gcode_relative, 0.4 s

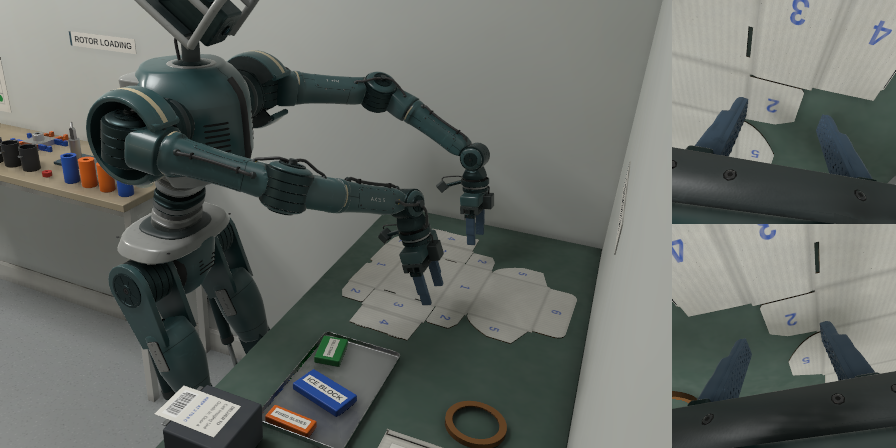R 566 88 872, 34 5 -94, 2 100 6, 70. L 583 411 866, 15 -6 -99, 4 100 -6, 70. Base. Camera 861 -1067 1592, -38 82 -44, 90 43 3

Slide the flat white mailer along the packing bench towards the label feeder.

T1 G91 G1 X9.6 Y1.7 Z-11.4 A0.3 B-0.7 C0.1 S70.0
T2 G91 G1 X10.3 Y-0.5 Z-11.2 A0.1 B-0.4 C-0.1 S70.0
